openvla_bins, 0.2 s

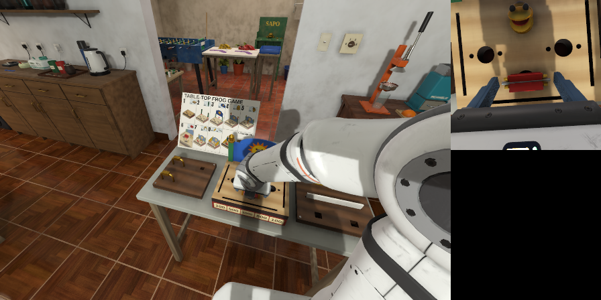R 95 152 651, 11 45 88, 96 18 -21, 93. Base. Camera 603, 0 -77 -63

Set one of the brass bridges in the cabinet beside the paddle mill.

128 124 125 128 128 128 218 128 128 128
